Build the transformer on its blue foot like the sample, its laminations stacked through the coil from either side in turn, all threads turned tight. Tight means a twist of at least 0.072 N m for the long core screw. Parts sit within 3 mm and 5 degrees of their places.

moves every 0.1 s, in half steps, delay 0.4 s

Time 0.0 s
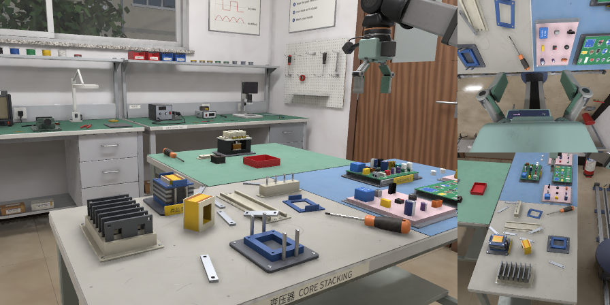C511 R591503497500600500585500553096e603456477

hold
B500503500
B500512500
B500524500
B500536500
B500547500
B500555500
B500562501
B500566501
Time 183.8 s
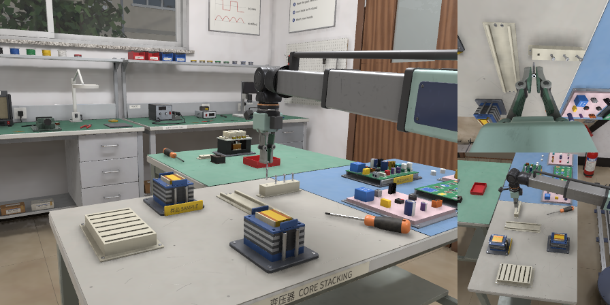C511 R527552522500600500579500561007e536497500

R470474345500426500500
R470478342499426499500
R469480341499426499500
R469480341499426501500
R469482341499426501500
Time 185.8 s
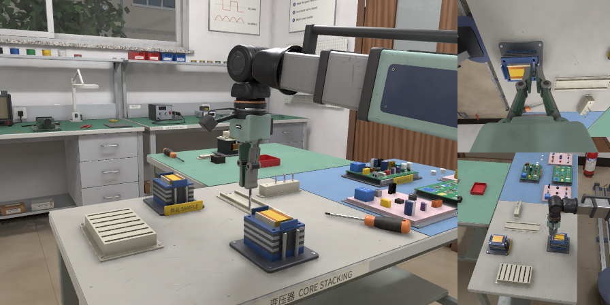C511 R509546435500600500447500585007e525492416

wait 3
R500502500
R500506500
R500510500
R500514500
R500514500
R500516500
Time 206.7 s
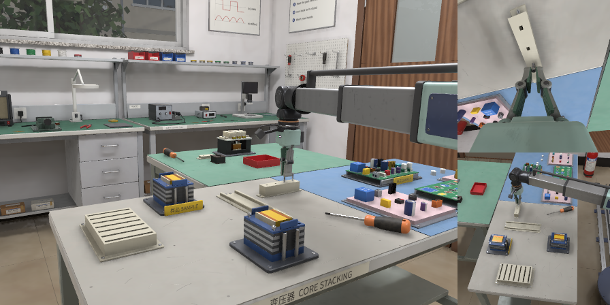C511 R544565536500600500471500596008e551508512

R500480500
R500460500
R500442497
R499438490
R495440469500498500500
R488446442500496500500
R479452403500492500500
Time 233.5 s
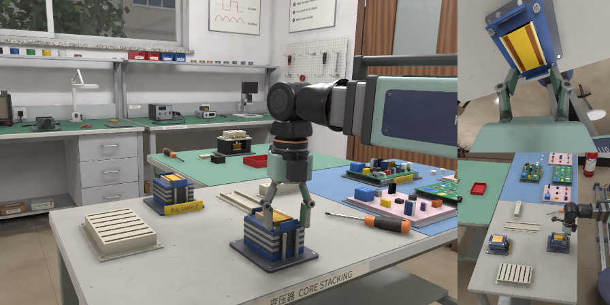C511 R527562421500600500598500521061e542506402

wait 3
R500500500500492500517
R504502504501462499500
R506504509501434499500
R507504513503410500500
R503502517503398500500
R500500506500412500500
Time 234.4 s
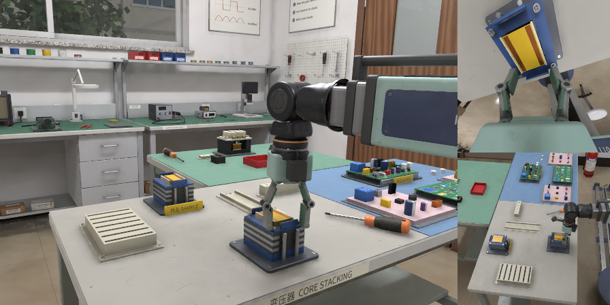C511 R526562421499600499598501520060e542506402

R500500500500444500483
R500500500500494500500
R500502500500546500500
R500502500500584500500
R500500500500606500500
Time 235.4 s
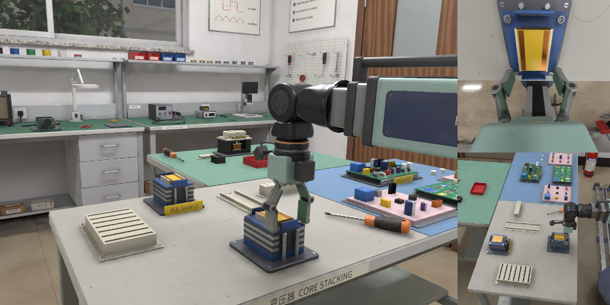C511 R527563423500600500587500550071e543506403

R500500500500398500500
R500500500500412500500
R500500500500442500483
R500500500500494500500
R500500500500544500500
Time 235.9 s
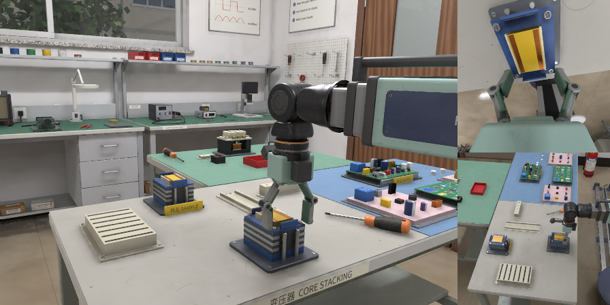C511 R527563423500600500589500545076e543506403

R500500500500584500500
R500500500500604500500
R501498499500592500500
R500498500500562500505
R501498499500510500500
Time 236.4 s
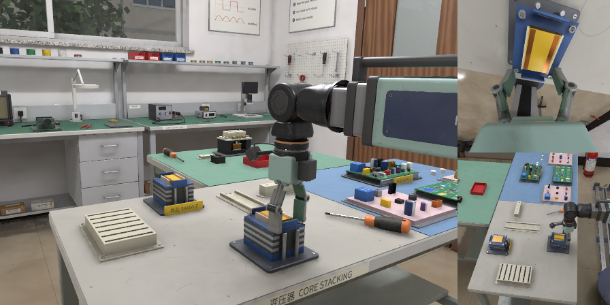C511 R527563423500600500571500570070e543506403

R500500500500458500500
R500500500500418500500
R500500500500398500500
R500500500500412500500
R500500500500444500483
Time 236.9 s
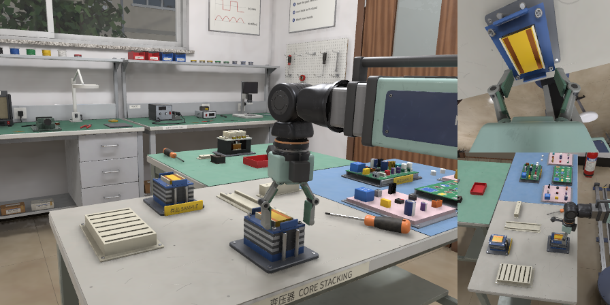C511 R527563423500600500596500528076e543506403

R500500500500494500500
R500502500500544500500
R499502499500584500500
R499500499500606500500
R499500501500594500500
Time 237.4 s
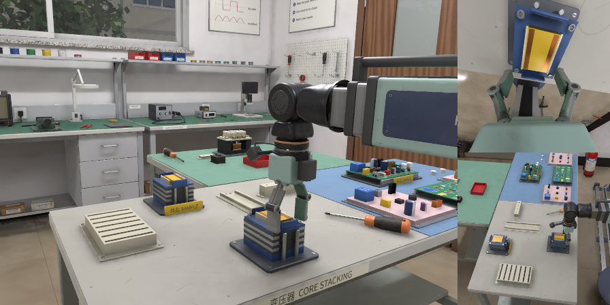C511 R527563423500600500568500574076e543506403

R500498500500564500505
R500500500500512500500
R501500499499458501500
R501500499499418501500
R500500500500398500500
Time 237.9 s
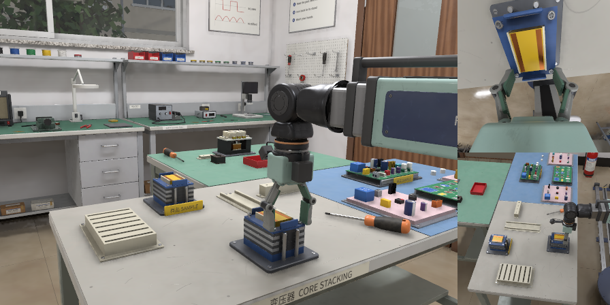C511 R527563423500600500593500538070e543506403

R500500500500412500500
R500500500500444500483
R500500500500494500500
R500502500500546500500
R499502499500582500500
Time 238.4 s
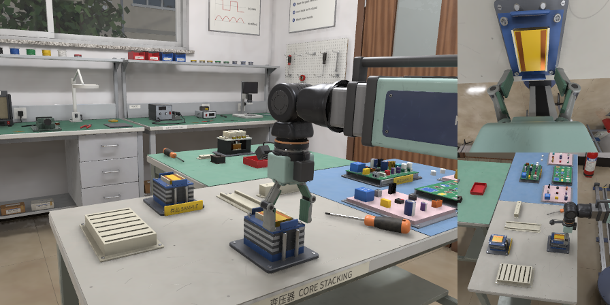C511 R527563423500600500582500558076e543506403

R499510501500604500500
R500508503500590500500
R500508503500560500500
hold
hold
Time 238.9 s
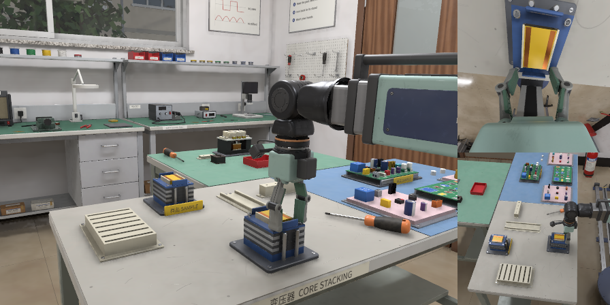C511 R528562422500600500579500561060e543506403

R500508503500506500500
hold
R500500500500500500500
hold
hold
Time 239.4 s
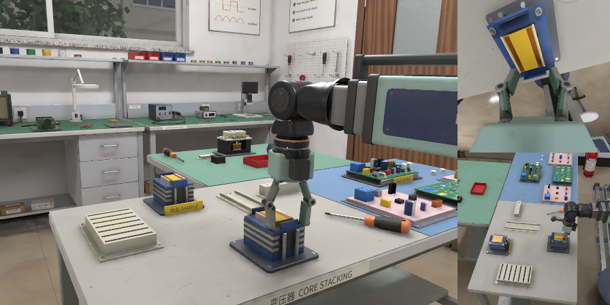C511 R527562422500600500596500527060e543506403

hold
R500506503500470500517
R500508503500436500500
R500508503500408500500
R501504501500402500500
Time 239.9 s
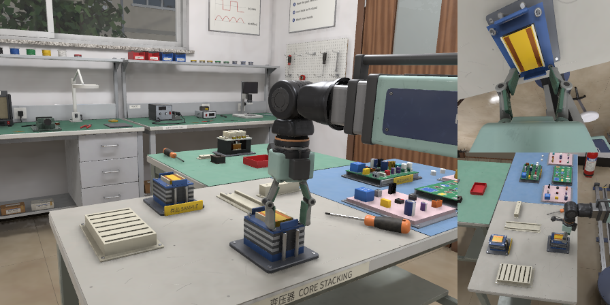C511 R527562422500600500596500527059e543505403

R500502500500424500500
R500502500500460500483
R500502500500516500500
R500500500500562500500
R500500500500594500500
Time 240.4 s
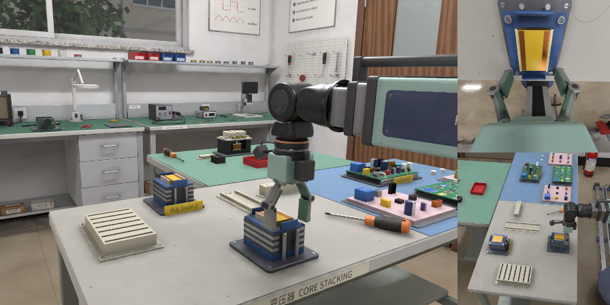C511 R527563423500600500578500562076e543506403

R500498500500602500500
R501498499500582500500
R501498499500546500504
R500500500500490500500
R503504500500442500500
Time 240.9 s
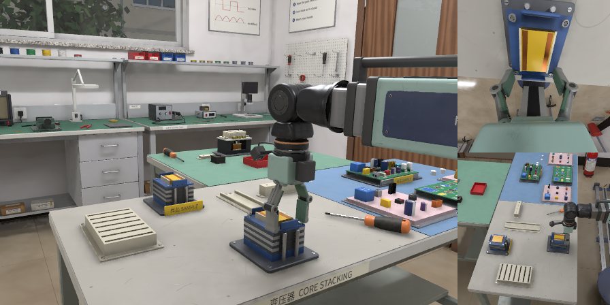C511 R527563423500600500582500557072e543506403

R503508500499408499500
R500502500500400500500
R500500500500424500500
R499500501500460500483
R500500500500516500500
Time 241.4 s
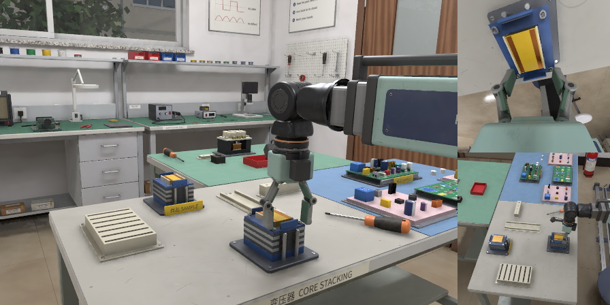C511 R527563423500600500593500538076e543506403

R500500500500562500500
R500500500500594500500
R500500500500600500500
R500500500500576500500
R500500500500544500510
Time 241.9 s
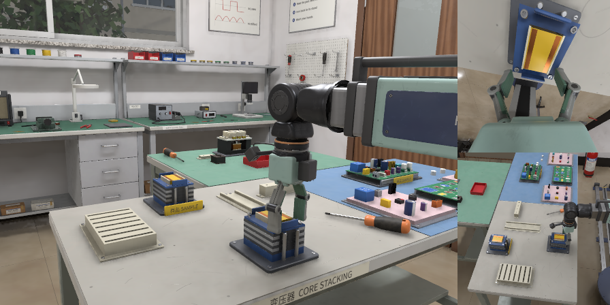C511 R527563423500600500568500573076e543506403

R503504500499518501510
R506508503500504500500
hold
R500502500500498500500
hold
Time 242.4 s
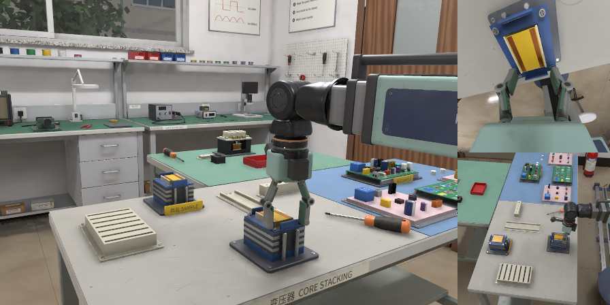C511 R527562422500600501596500527060e542505403

hold
hold
hold
hold
R500482500500498500500
R499466501500496500500
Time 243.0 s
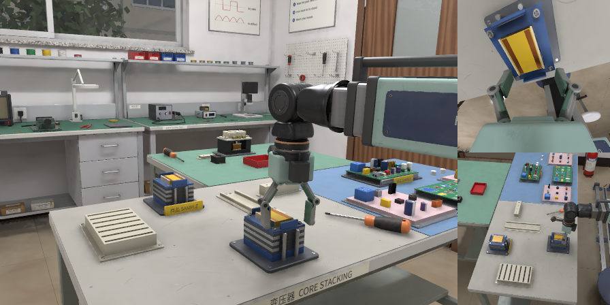C511 R527563423500600500597500525077e543506403

R493454510500486500500
R487458521500474500500
R474466542500456500500
R462478559499442499500
R455492571500434500500
R453504573500432500500
R462518559500442500500
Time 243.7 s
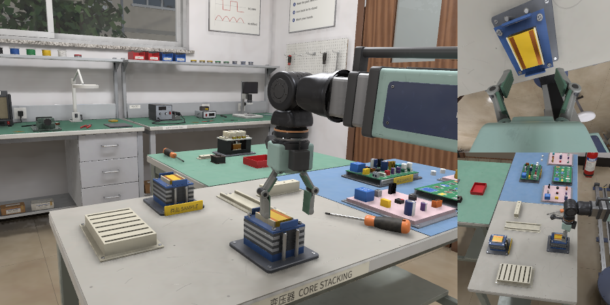C511 R527557424500600500595500531077e542502404

R472528543500454500500
R484538524500470500500
R494540511
R497532503
hold
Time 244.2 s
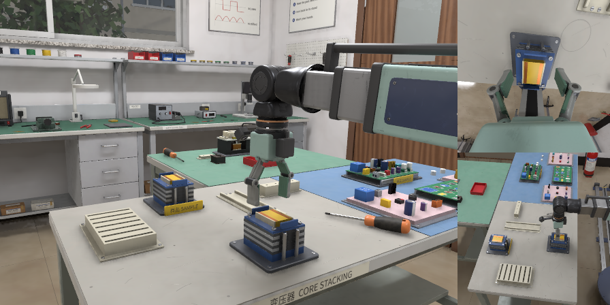C511 R519555437500600500574500567077e534500417

hold
hold
hold
R500502500
R500504503500502500500
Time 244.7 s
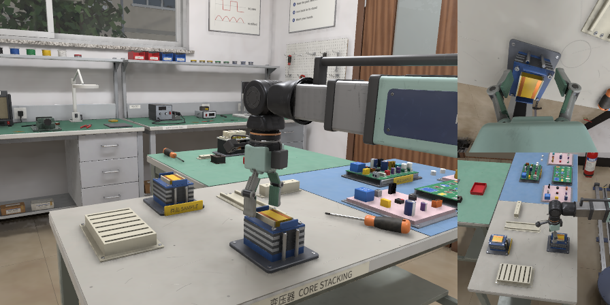C511 R517562440500600500564500577077e532506420

R500506503
R500504503500506500482
R500502500500532500500
R500502500500566500500
R500500500500594500500
R500500500500602500500
R500498500500580500500
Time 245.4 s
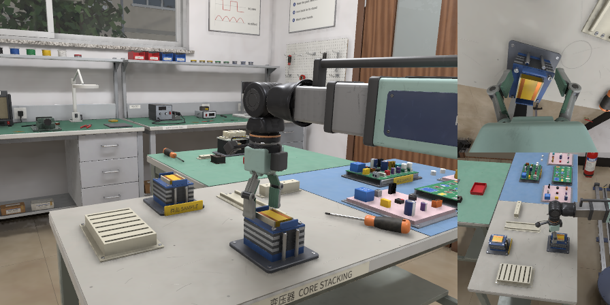C511 R517563440500600500565500576077e532506420

R500498500500544500505
R500498500501488499500
R500498500500440500500
R500498500500406500500
R500498500500398500500
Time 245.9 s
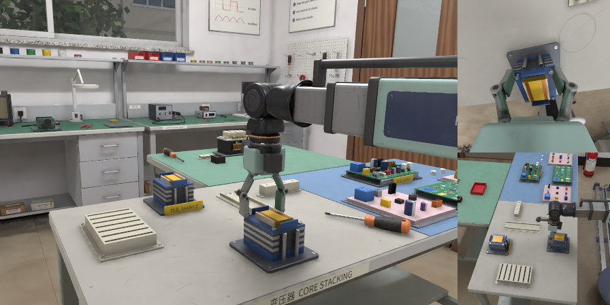C511 R517563440500600500594500533070e532506420

R500500500500422500500
R500500500500460500483
R500500500500516500500
R500502500500562500500
R500502500500594500500
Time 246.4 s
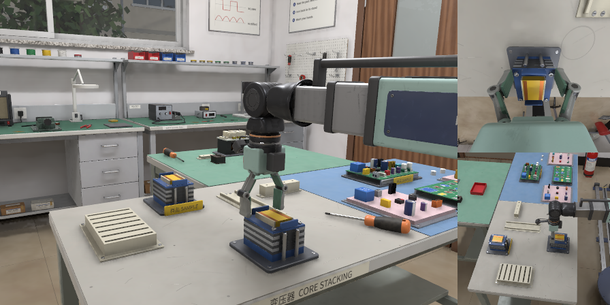C511 R517563440500600500578500562076e532506420

R500500500500604500500
R500500500500582500500
R500502500500546500505
R500502500500490500500
R500502500500440500500
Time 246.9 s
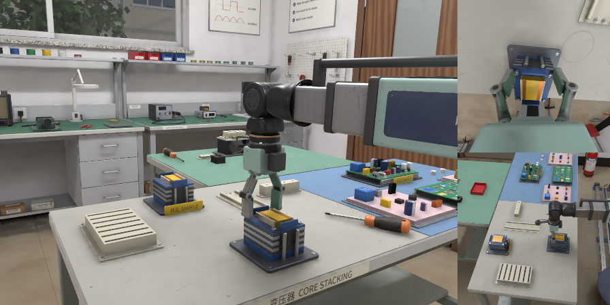C511 R517563440500600500582500558071e532506420

R500500500500408500500
R500500500500400500500
R500500500500424500500
R500500500500460500483
R500500500500514500500
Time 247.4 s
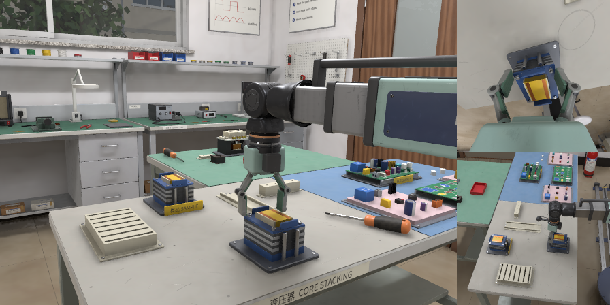C511 R517563440500600500593500538076e532506420

R500502500500560500500
R500500500500592500500
R500500500500604500500
R500500500500582500500
R500500500500546500505
